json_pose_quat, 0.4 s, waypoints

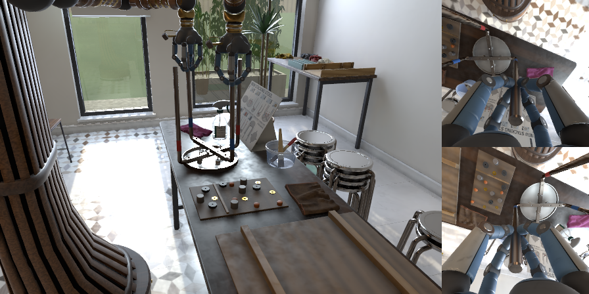R 679 4 408, 0 0 -100, 40 92 0, 14, tips 0 -18 177, 19 -1 176, 0 16 175, -15 -1 175. L 560 311 409, 0 0 -100, -91 41 0, 15, tips 0 19 178, 17 2 176, -1 -15 175, -16 2 175. Base. Camera 301 -1199 685, 24 88 -40, 96 -26 1
{"right": {"position": [0.679, 0.004, 0.408], "rotation": [0.000, 0.206, 0.979, 0.001], "gripper": 0.014, "thumb": [0.000, -0.018, 0.177], "index": [0.019, -0.001, 0.176], "middle": [0.000, 0.016, 0.175], "ring": [-0.015, -0.001, 0.175]}, "left": {"position": [0.560, 0.311, 0.409], "rotation": [0.001, 0.545, -0.839, 0.000], "gripper": 0.015, "thumb": [0.000, 0.019, 0.178], "index": [0.017, 0.002, 0.176], "middle": [-0.001, -0.015, 0.175], "ring": [-0.016, 0.002, 0.175]}, "base": [0.000, 0.000, 0.000]}

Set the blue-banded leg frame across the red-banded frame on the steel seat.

{"right": {"position": [0.676, 0.002, 0.399], "rotation": [-0.002, 0.210, 0.978, -0.002], "gripper": 0.000, "thumb": [0.001, -0.008, 0.172], "index": [0.002, -0.002, 0.166], "middle": [0.002, 0.000, 0.166], "ring": [0.001, 0.000, 0.166]}, "left": {"position": [0.562, 0.312, 0.400], "rotation": [-0.001, 0.543, -0.840, -0.001], "gripper": 0.000, "thumb": [0.002, 0.009, 0.173], "index": [-0.003, 0.003, 0.163], "middle": [0.000, -0.005, 0.169], "ring": [0.001, 0.004, 0.165]}}
